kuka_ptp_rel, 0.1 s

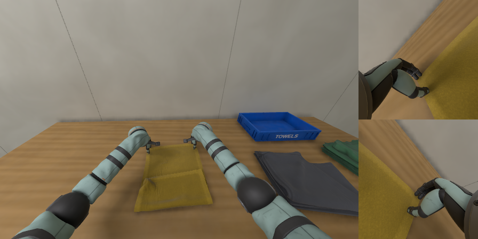R joints 77 10 -17 40 35 -73 42, 748 -85 19, 3 0 -100, 100 7 3, 32, tips 13 17 104, 18 62 105, 3 62 105. L joints 65 26 -26 66 46 -88 64, 712 177 19, 2 0 -100, -99 -14 -2, 32, tips 13 -17 104, 18 -62 105, 3 -62 105. Torso joints 176. Base. Head 0 18. Camera 205 1 516, 86 0 -51, 0 -100 0

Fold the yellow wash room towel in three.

R: PTP_REL {A1 0.07, A2 -0.06, A3 -0.07, A4 -0.34, A5 -0.08, A6 0.32, A7 -0.09}
R: GRIP(31.5)
L: PTP_REL {A1 -0.04, A2 -0.04, A3 -0.07, A4 -0.21, A5 -0.14, A6 0.32, A7 -0.11}
L: GRIP(31.5)
